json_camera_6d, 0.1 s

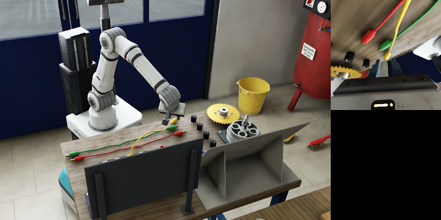R 41 31 1618, 10 39 91, -97 -16 18, 31. Base. Camera 1030, 3 -81 -59
{"arm": {"position": [0.041, 0.031, 1.618], "rotation": [-0.215, 0.907, -0.363, -0.971, -0.158, 0.178], "gripper": 0.031}, "base": [0.000, 0.000, 0.000]}

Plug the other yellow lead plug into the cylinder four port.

{"arm": {"position": [0.040, 0.027, 1.625], "rotation": [-0.261, 0.909, -0.324, -0.955, -0.194, 0.226], "gripper": 0.031}, "base": [0.000, 0.000, 0.000]}
